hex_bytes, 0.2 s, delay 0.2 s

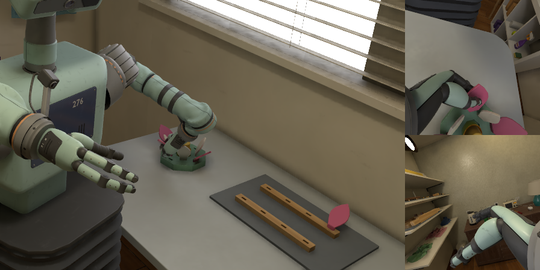R -72 403 669, 90 38 20, 28 -17 -94, 81, tips 13 -10 103, 18 89 104, 3 90 105. L -39 851 1573, -29 47 83, 41 -73 55, 2, tips 12 -32 105, 18 -46 106, 3 -47 106. Base. Camera 937, 4 46 89, 100 -9 0

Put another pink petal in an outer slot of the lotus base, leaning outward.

8018018068008008000008008008008008008008008008007E17E281A800800800FFF800800800800800800800800800800800800
